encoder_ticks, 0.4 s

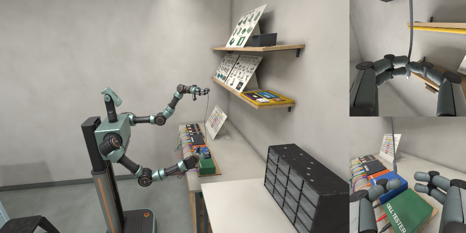R joints 31 0 79 66 -58 30, 716 -55 1036, 62 77 -14, 78 -62 0, 22, tips 0 -20 130, 12 19 130, -12 19 131. L joints 83 -8 64 40 -63 -112, 764 10 1484, 73 -68 0, 68 73 0, 3, tips 0 12 130, 12 -7 130, -12 -9 131. Torso joints 700. Base. Camera 463 -1266 1800, 3 93 -35, 99 -6 -8
2402,2046,2947,2798,1391,2385,22,0,-20,130,12,19,130,-12,19,131,2990,1956,2771,2499,1328,776,3,0,12,130,12,-7,130,-12,-9,131,700,0,0,2048

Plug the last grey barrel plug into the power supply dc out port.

2402,2046,2947,2798,1391,2385,22,0,-19,130,12,19,130,-12,18,131,2990,1956,2771,2499,1328,776,0,0,0,122,12,0,126,-12,2,125,700,0,0,2048
